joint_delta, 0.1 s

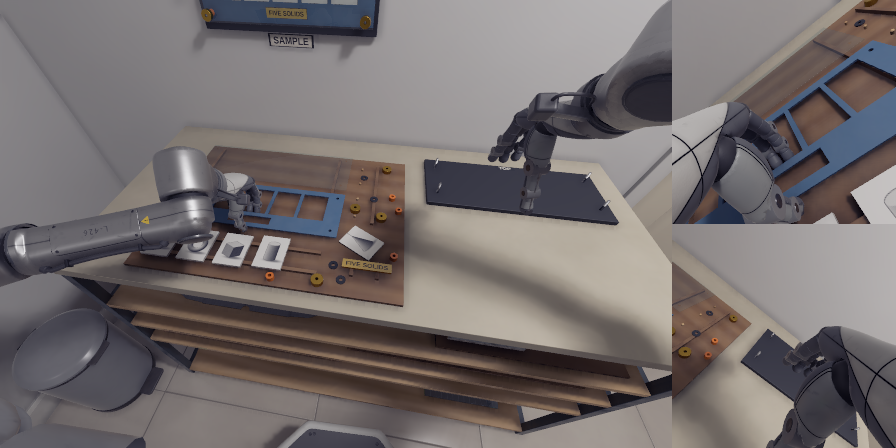R joints 66 72 -34 125 -108 95 -118, 516 -223 225, 0 0 -100, 100 0 0, 104, tips 9 -10 133, 25 112 135, 7 113 135, -11 113 131. L joints 36 66 -49 133 35 -77 69, 569 259 25, 0 -1 -100, -100 6 0, 41, tips 14 -20 134, 25 -77 135, 7 -78 135, -11 -44 71. Torso joints 599. Base. Camera 133 9 516, 66 7 -75, 11 -99 0

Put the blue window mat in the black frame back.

L500500500500500500500483t502483497i500504499m500503499r500500497
